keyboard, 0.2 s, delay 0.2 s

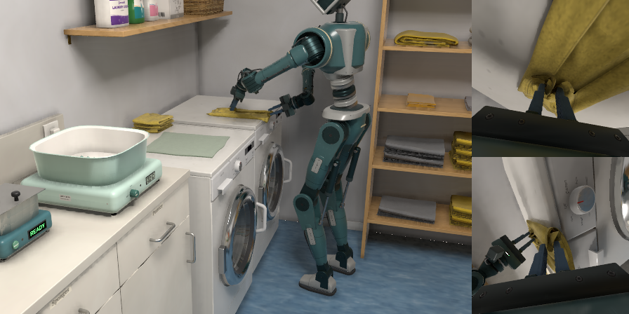R 190 681 2733, -87 41 26, 38 91 -16, 14. L -20 667 2768, -40 89 23, 0 25 -97, 22. Base. Camera 703, 0 32 95, 100 0 0

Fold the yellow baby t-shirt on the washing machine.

R> d13 r1 s3 L> r17 s3 z3
